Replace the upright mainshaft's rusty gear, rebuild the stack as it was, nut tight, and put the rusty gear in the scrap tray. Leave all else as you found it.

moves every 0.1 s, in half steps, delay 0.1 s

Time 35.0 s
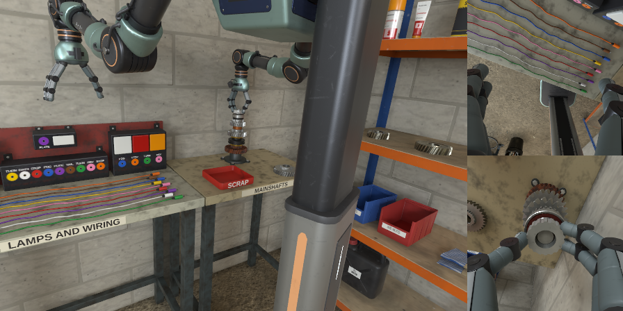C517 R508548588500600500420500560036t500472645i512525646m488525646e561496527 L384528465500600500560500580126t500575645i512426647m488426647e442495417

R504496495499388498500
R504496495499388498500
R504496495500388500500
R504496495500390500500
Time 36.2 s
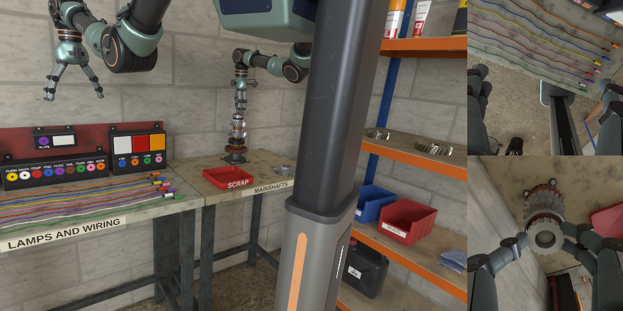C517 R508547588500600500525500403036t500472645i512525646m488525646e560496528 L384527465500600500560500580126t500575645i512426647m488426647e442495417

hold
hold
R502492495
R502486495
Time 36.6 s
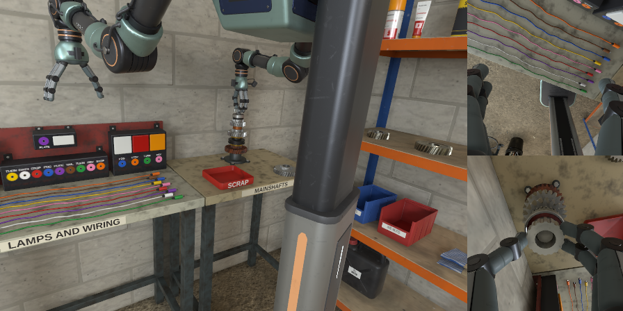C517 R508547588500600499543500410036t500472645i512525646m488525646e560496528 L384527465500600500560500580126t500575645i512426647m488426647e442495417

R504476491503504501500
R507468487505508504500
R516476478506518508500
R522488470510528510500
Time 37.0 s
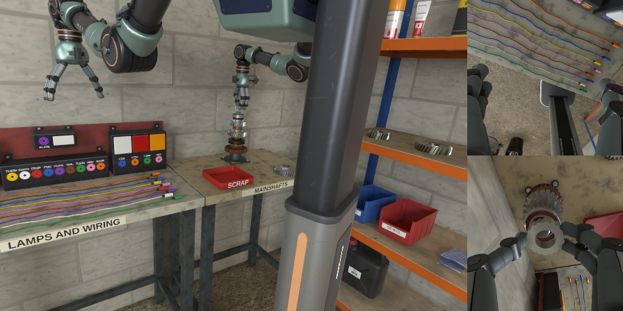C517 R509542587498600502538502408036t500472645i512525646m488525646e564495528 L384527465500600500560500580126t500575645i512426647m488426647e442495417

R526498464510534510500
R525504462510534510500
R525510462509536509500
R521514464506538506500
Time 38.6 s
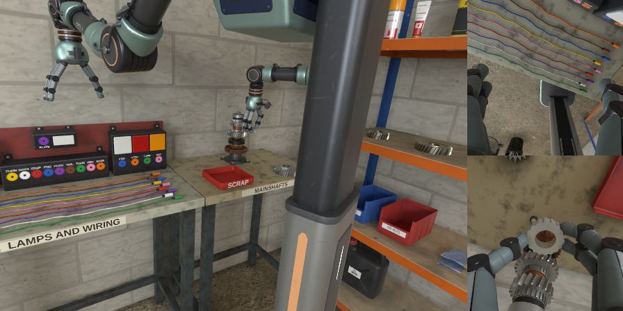C517 R525565564503599513434511425036t500472645i512525646m488525646e591497514 L384527465500600500560500580126t500575645i512426647m488426647e442495417

R513544482492536502500
R511548483491536505500
R511558483491536505500
R511570483491534505500
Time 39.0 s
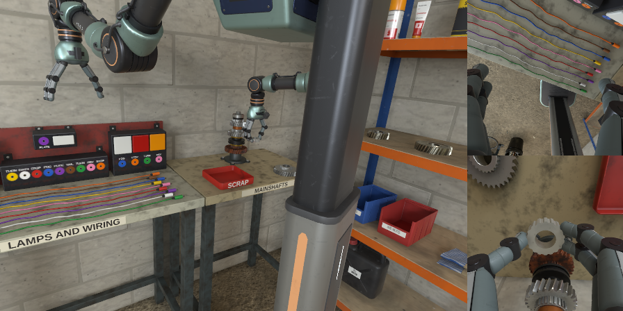C517 R528575561503600507418507443036t500472645i512525646m488525646e589502510 L384527465500600500560500580126t500575645i512426647m488426647e442495417

R510584485494530506500
R509596486496526505500
R508594489497518504500
R502576495501508502500
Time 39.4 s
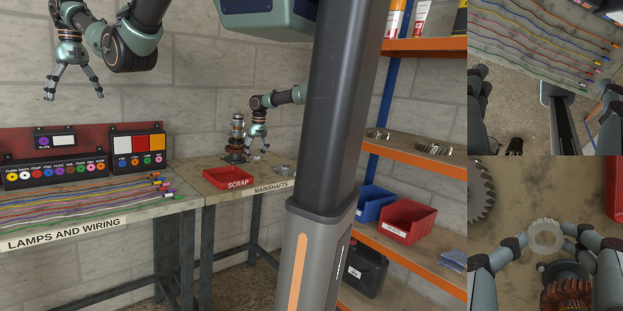C517 R530596557500600500406500465036t500472645i512525646m488525646e582508504 L384527465500600500560500580126t500575645i512426647m488426647e442495417

R501554497
R501532497500502500500t500519494i500484494m500484495
R501514497500500500500t500506499i500494499m500495499
R501502497t500499500i500501500m500501500
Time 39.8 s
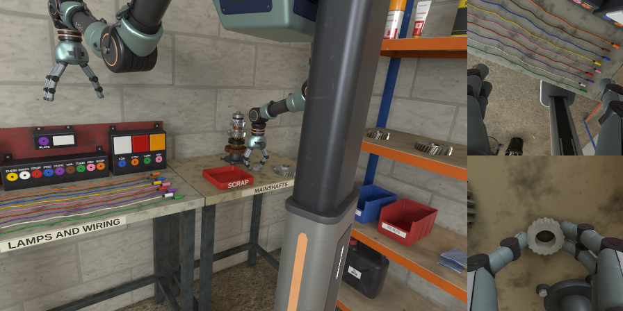C517 R530608557500600500405500468036t500472645i512525646m488525646e575511502 L384527465500600500560500580126t500575645i512426647m488426647e442495417

Rt500498500i500502500m500502500
Rt500498500i500503500m500503500
Rt500497500i500504500m500504500
Rt500494500i500507500m500507500
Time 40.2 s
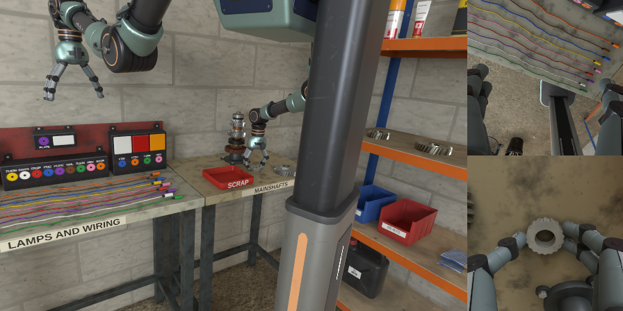C517 R530608557500600500406500467041t500469646i512528646m488528647e574512502 L384527465500600500560500580126t500575645i512426647m488426647e442495417

Rt500495500
Rt500497500
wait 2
R501498497
hold
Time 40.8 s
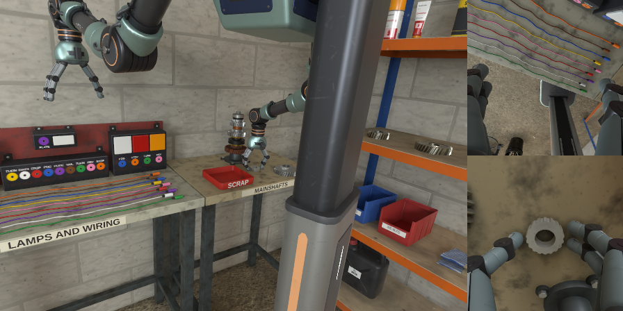C517 R530608557500600500406500467053t500464646i512534646m488534647e574512502 L384527465500600500560500580126t500575645i512426647m488426647e442495417

R501500497
hold
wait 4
R500500500
hold
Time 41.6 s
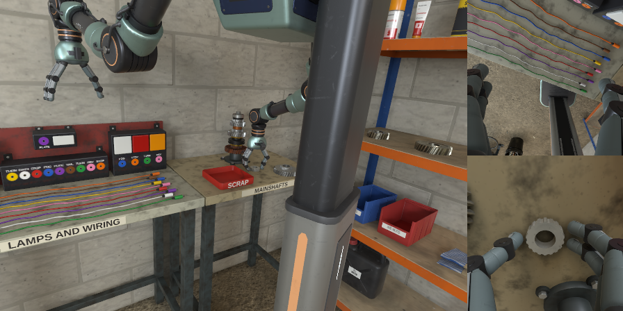C517 R530608557500600500406500467053t500464646i512534646m488534646e574512502 L384527465500600500560500580126t500575645i512426647m488426647e442495417

hold
hold
R502480495t500492500i500510500m500510500
R502456492503500501500t500484500i500520500m500520500
R499428494509500504500i500516500m500516500
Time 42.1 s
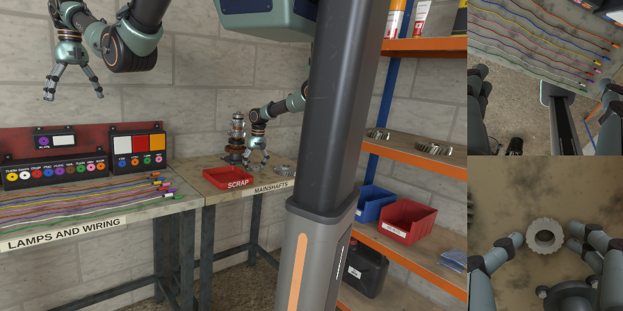C517 R530607557500600500406500467056t500463646i512536646m488536647e575511502 L384527465500600500560500580126t500575645i512426647m488426647e442495417

R493408499514500506500i500509500m500509500
R486400512523498508500
R479398525526498511500
R474402532527498513500
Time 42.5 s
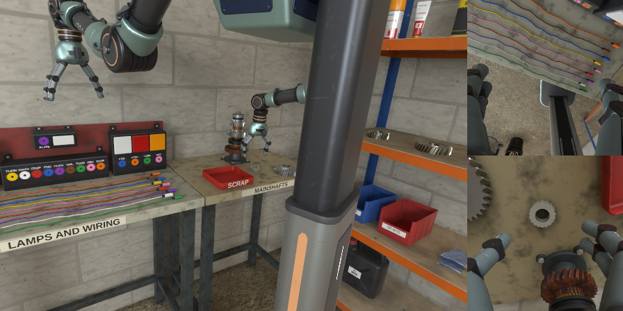C517 R528589558496599511406500466085t500449646i512551647m488551647e589506503 L384527465500600500560500580126t500575645i512426647m488426647e442495417

R471402536527498513500
R469406539522498511500
R467408545516496509500
R464416551507496505500
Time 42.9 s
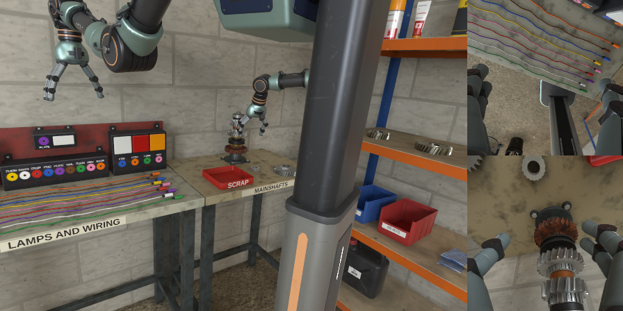C517 R522568567487595529406498465085t500449646i512551647m488551647e597496510 L384527465500600500560500580126t500575645i512426647m488426647e442495417

R461426555498496501500
R464458556493498499500
R465488553492498498500
R472522540494498497500
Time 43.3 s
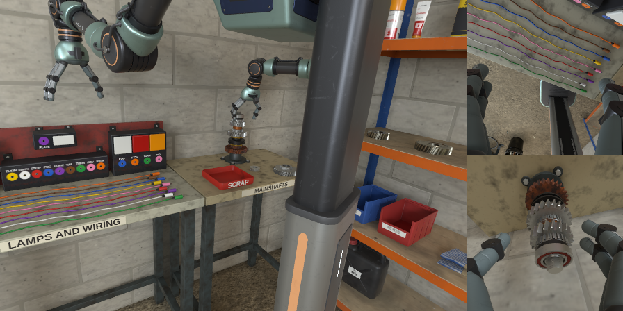C517 R515554578484594530407497462085t500449646i512551647m488551647e590493519 L384527465500600500560500580126t500575645i512426647m488426647e442495417

R478540530496500497500t500506500i500496500m500496500
R485540519t500513500i500488500m500488500
R494526510
R499512503i500488500m500488500
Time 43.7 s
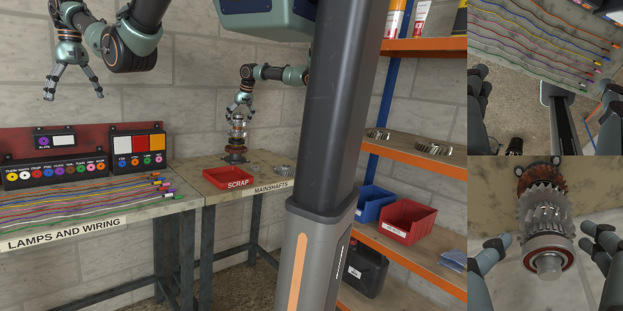C517 R509561587486596525407496462077t500454646i512547647m488547647e576501518 L384527465500600500560500580126t500575645i512426647m488426647e442495417

Rt500497500i500498500m500497500
Rt500508499i500491499m500490499
Rt500520497i500484498m500483498
Rt500524495i500482497m500481497
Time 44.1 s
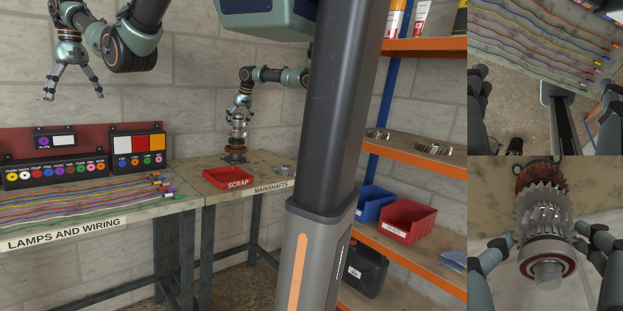C517 R508563587486596526407496462069t500456646i512542647m488542647e575502518 L384527464500600500560500580126t500575645i512426647m488426647e442495417

Rt500528494i500477496m500476496
hold
R502494499
R502492499i500477496
R501488497
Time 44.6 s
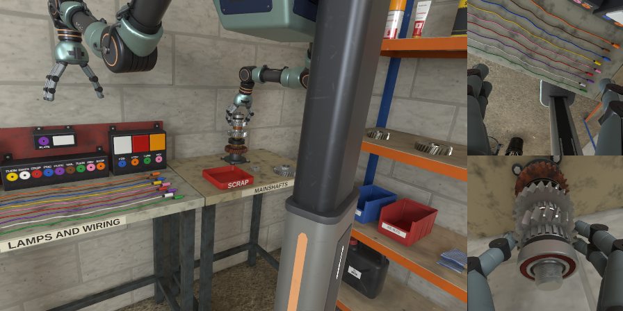C517 R508563588486596526407496462065t500458645i512541646m488541647e575502518 L384527465500600500560500580126t500575645i512426647m488426647e442495417

R501484497
R501478497
R501472497
R501464497
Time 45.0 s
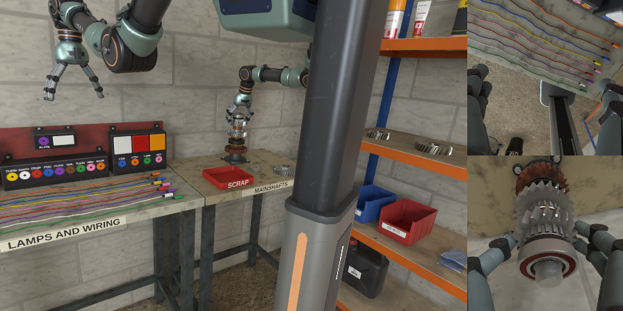C517 R508562588486596525407497462065t500458645i512540646m488541647e576501518 L384527465500600500560500580126t500575645i512426647m488426647e442495417

R501456497
R503442496
R503436496
R503436496
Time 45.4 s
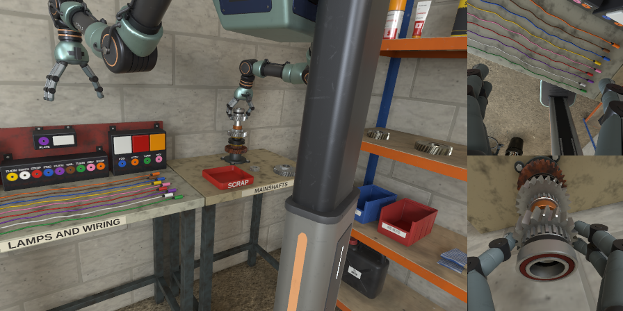C517 R508556588486596526407497462065t500458645i512540646m488541647e578498521 L384527465500600500560500580126t500575645i512426647m488426647e442495417

R503436496
R509432495
R519438497501504502500
R539464497501510502500
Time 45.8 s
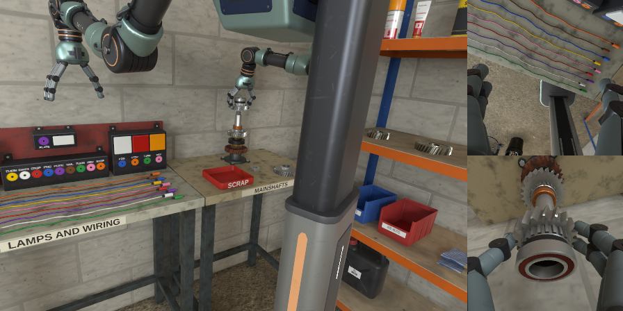C517 R509542588486596526407497462065t500458645i512540646m488541647e582492525 L384527465500600500560500580126t500575645i512426647m488426647e442495417

R561492499500516500500
R580522501500522500500
R589540500500526500500
R588556499500530500500
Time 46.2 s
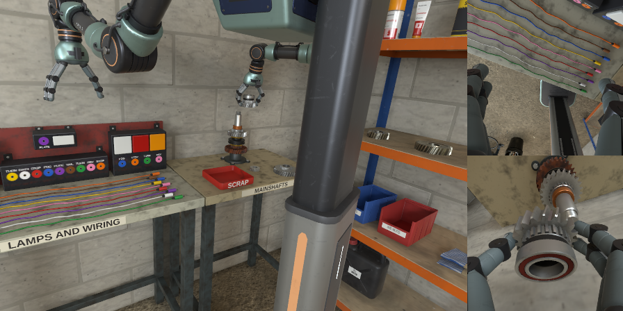C517 R521541589489595528404496473065t500458645i512540646m488541647e595477529 L384527465500600500560500580126t500575645i512426647m488426647e442495417

R581564500500532500500
R574572499500532500500
R567576498500532500500
R560578497500530500500
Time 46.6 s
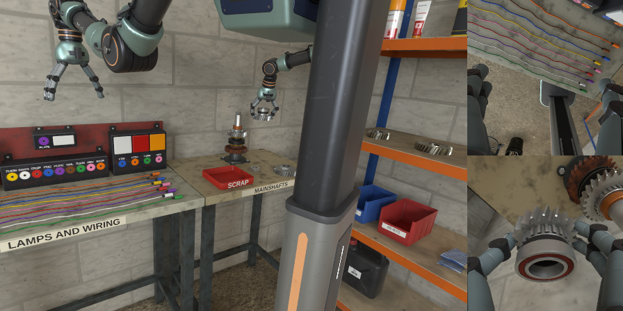C517 R539556590495596529400496496065t500458645i512540646m488541647e602472527 L384527465500600500560500580126t500575645i512426647m488426647e442495417

R555580498500530500500
R546580498502526499500
R538578498502522499500
R529580498502518499500
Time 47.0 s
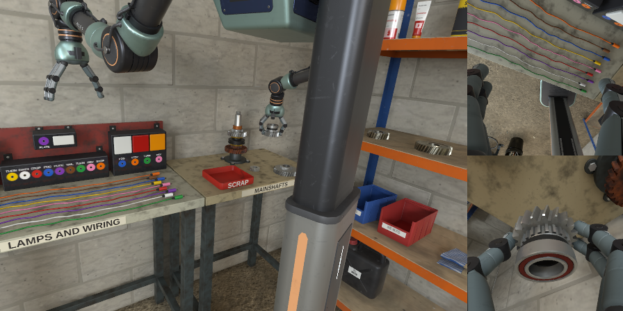C517 R550573590501596529401496516065t500458645i512540646m488541647e599486519 L384527465500600500560500580126t500575645i512426647m488426647e442495417

R520578499502512499500
R512576496500508500500
R507574496500506500500
R503558496
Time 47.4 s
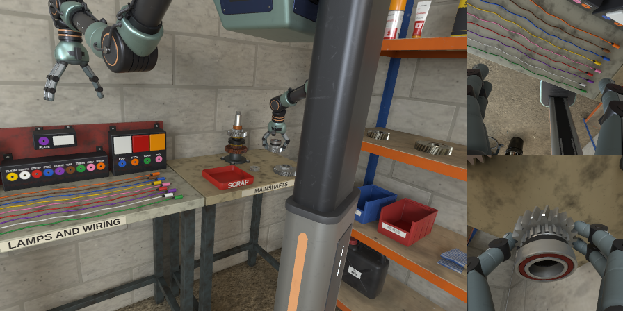C517 R556595591505596529404496529065t500458645i512540646m488541647e588499513 L384527465500600500560500580126t500575645i512426647m488426647e442495417

R500542496
R500524496
R500516496t500521497i500483498m500482498
R501504497t500507500i500494500m500494500
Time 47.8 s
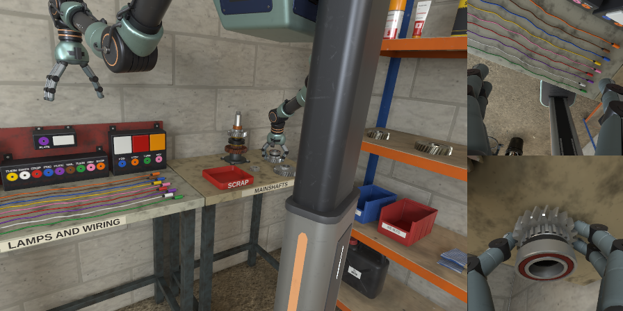C517 R556606590505596529405496530065t500458645i512540646m488541647e578504513 L384527465500600500560500580126t500575645i512426647m488426647e442495417

R501496497t500499500i500501500m500501500
R501498497t500498500i500502500m500502500
Rt500497500i500503500m500503500
Rt500497500i500504500m500504500
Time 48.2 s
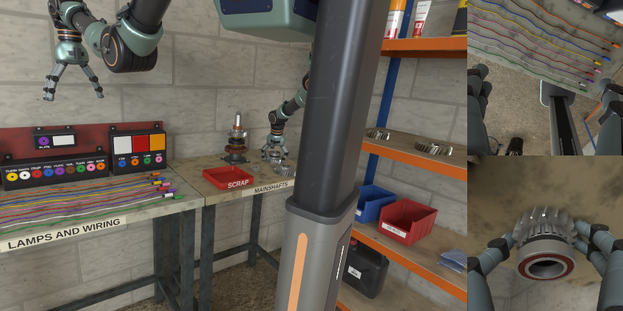C517 R556607591505596529405496529069t500456646i512542647m488542647e576505513 L384527464500600500560500580126t500575645i512426647m488426647e442495417

Rt500494500i500506500m500506500
Rt500496500i500506500
Rm500503500
Ri500502500
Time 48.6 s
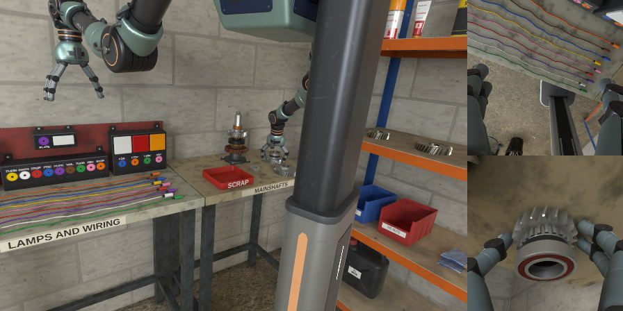C517 R556608591505596529405496530079t500451646i512547647m488548647e577505513 L384527465500600500560500580126t500575645i512426647m488426647e442495417

hold
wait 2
R499478489t500491500i500508500m500508500
R497458481500498500500t500489500i500511500m500511500
R493438465502492499500
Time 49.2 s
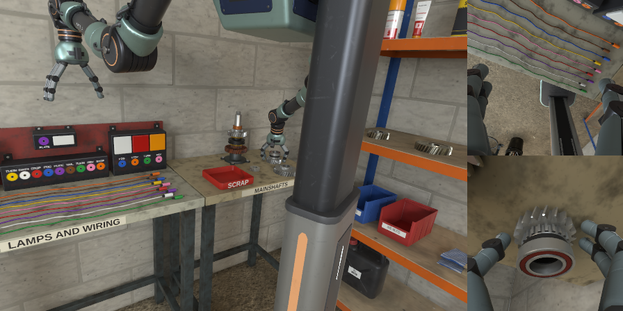C517 R556605589505596529405496529088t500447646i512552647m488552647e579505512 L384528465500600500560500580126t500575645i512426647m488426647e442495417

R486432448502488499500
R478432433501482502500
R467432422501474502500
R455430424500468500500
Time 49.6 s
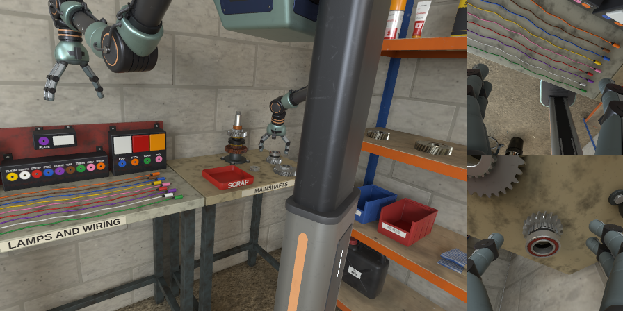C517 R552591578502595531402496518102t500440646i512559647m488559647e596498508 L384527465500600500560500580126t500575645i512426647m488426647e442495417

R445430436502466499500
R434426453503464501500
R426426476501464502500
R420430499500466500500
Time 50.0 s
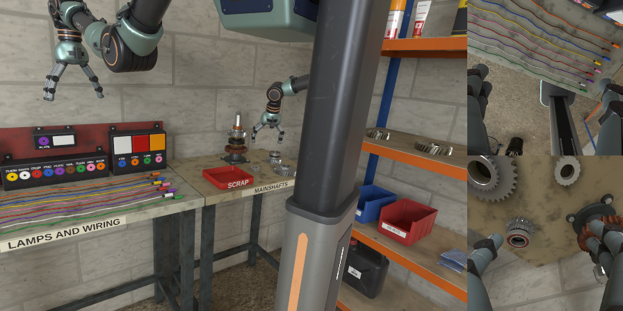C517 R540576566494595532400496492102t500440646i512559647m488559647e606488509 L384527465500600500560500580126t500575645i512426647m488426647e442495417

R419434518502468499500
R419444532503470501500
R427460541501474502500
R437492552501482502500
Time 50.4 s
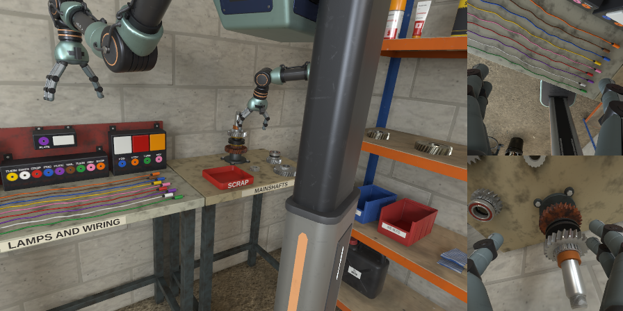C517 R524564570488594531404497472102t500440646i512559647m488559647e599491514 L384527465500600500560500580126t500575645i512426647m488426647e442495417

R442524561501488502500
R454546554
R469552544502498499500t500504500i500498500m500499500
R481544533t500512500i500490500m500490500
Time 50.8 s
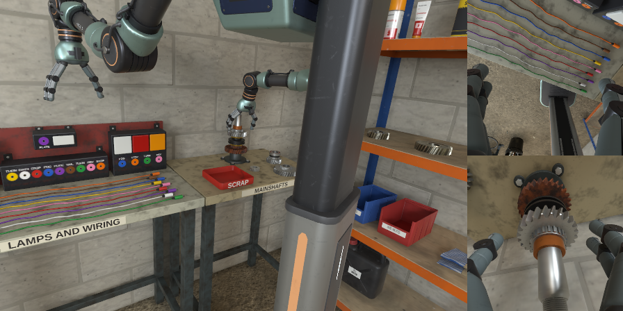C517 R511568582484594529407496462102t500440646i512560647m488559647e582502514 L384527465500600500560500580126t500575645i512426647m488426647e442495417

R488528520t500512500i500488500m500489500
R498512508t500509500i500488500m500489500
Rt500496500i500499500m500500499
Rt500507501i500493500m500492500
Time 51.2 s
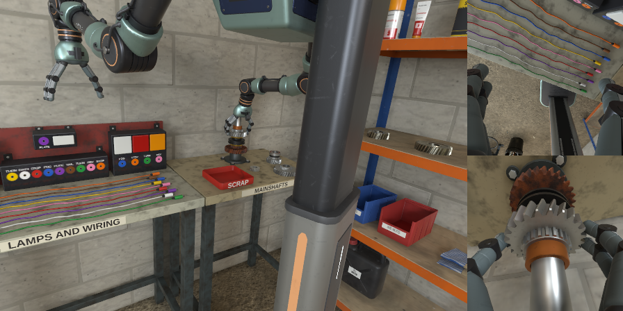C517 R508575587484594529408496462086t500448646i512551647m488552647e572506513 L384527465500600500560500580126t500575645i512426647m488426647e442495417

R502500499t500519500i500485500m500484500
Rt500526498i500479499m500479499
Rt500524498
Rt500528496i500475498m500475498
hold
R502498499
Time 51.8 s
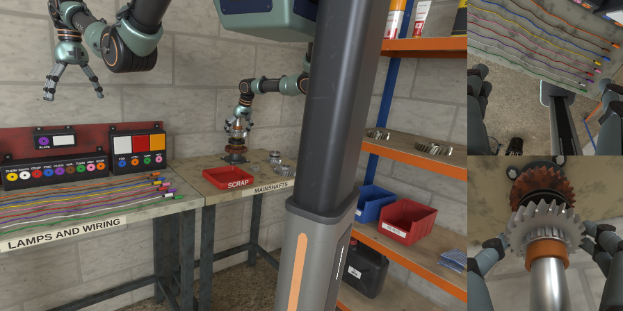C517 R508575587484594529408496462084t500449646i512549647m488551647e572506513 L384527465500600500560500580126t500575645i512426647m488426647e442495417

R502496499
R502492499
R502488499
R502486499
R502482499
R502480499
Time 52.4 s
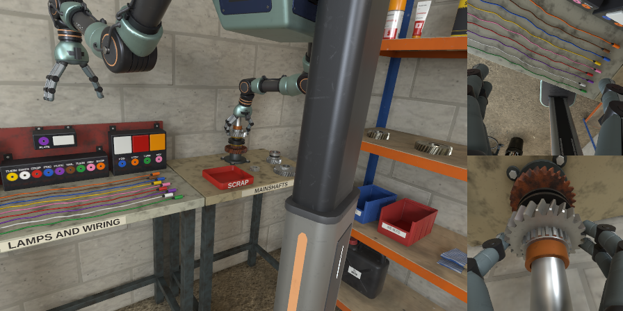C517 R508575587485594529407496462084t500449646i512549647m488551647e573506513 L384527465500600500560500580126t500575645i512426647m488426647e442495417

R502474499
R502470499
R500462500
R499454498
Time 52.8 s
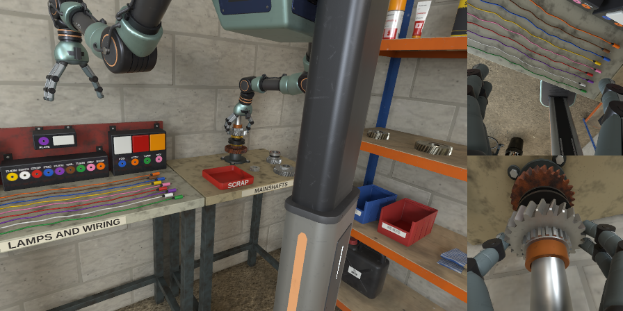C517 R508573587485594529407497462084t500449646i512549647m488551647e574505514 L384527465500600500560500580126t500575645i512426647m488426647e442495417

R501444497
R502436499
R502432499
R501432497
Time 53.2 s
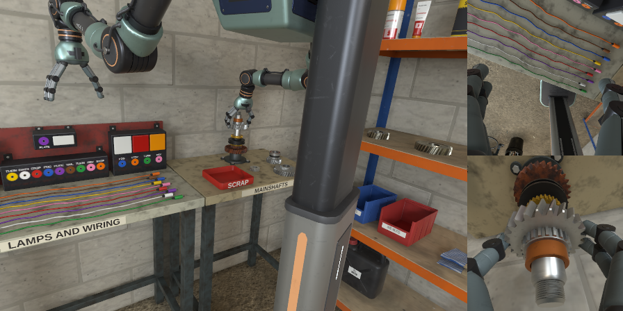C517 R508564587485594529407496462084t500449646i512549647m488551647e577502516 L384528465500600500560500580126t500575645i512426647m488426647e442495417

R502432499
R501424497
R501424497
R501430497
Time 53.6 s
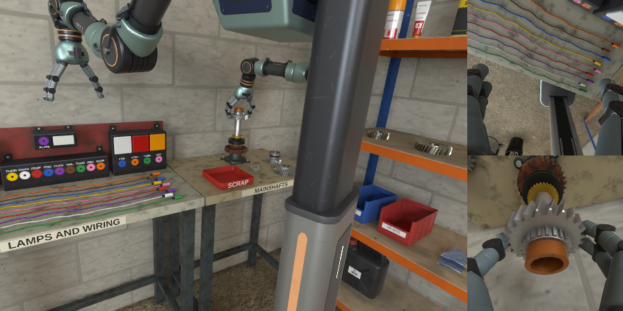C517 R508554587485594529407497462083t500449646i512549647m488550647e581497521 L384527465500600500560500580126t500575645i512426647m488426647e442495417

R495436491
R487440484
R473458467
R458478452
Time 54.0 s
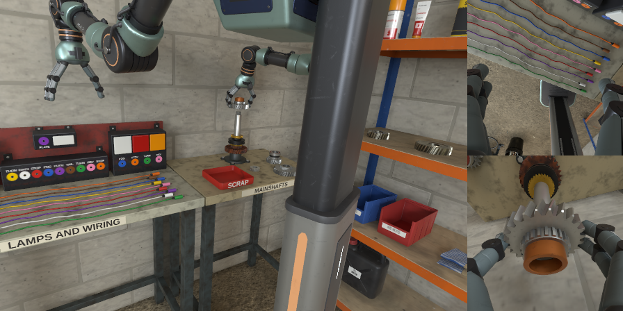C517 R508541586484594529407496462083t500449646i512549647m488550647e583492525 L384527465500600500560500580126t500575645i512426647m488426647e442495417

R445498436501502502500
R437516429
R441532432500504500500
R449544439
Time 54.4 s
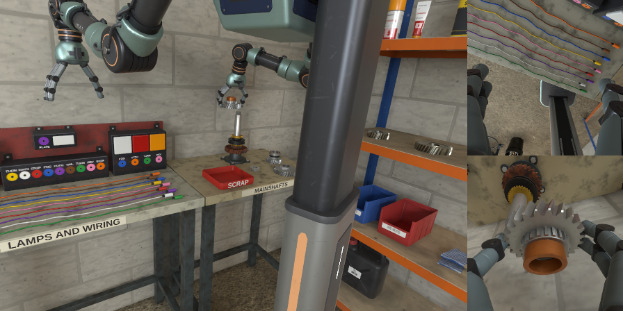C517 R497541575484594530407496463083t500448645i512548647m488550647e573503517 L384527465500600500560500580126t500575645i512426647m488426647e442495417

R459550449
R467550459503502501500
R475552466
R480552470500502500500
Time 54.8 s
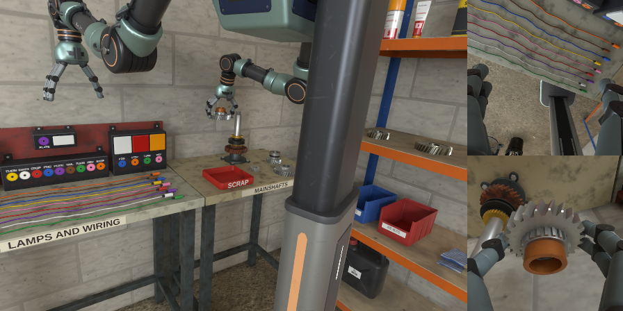C517 R487554565485594530406496465083t500448645i512548647m488550647e560514502 L384527465500600500560500580126t500575645i512426647m488426647e442495417

R481552474
R483550477
R487552480501502502500
R490552481
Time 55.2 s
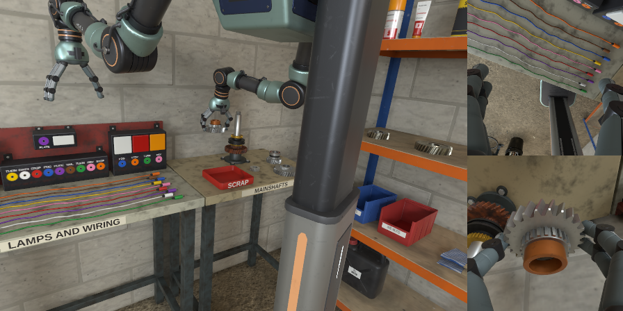C517 R482567560486594530406497466083t500448645i512548647m488550647e554517494 L384527465500600500560500580126t500575645i512426647m488426647e442495417

R491552482
R492550484
R491548487
R493550488500502500500
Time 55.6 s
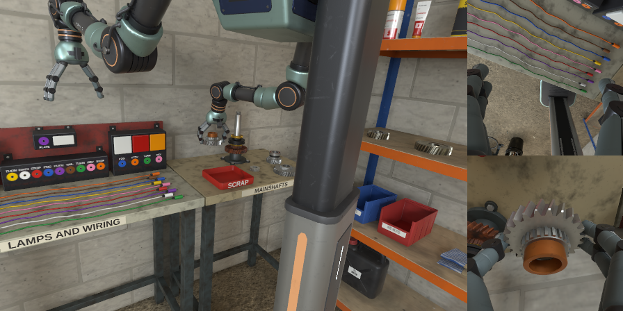C517 R480580557486594530406496467083t500448645i512548647m488550647e551518489 L384527465500600500560500580126t500575645i512426647m488426647e442495417

R496550488
R497550490
R496550493
R498548492
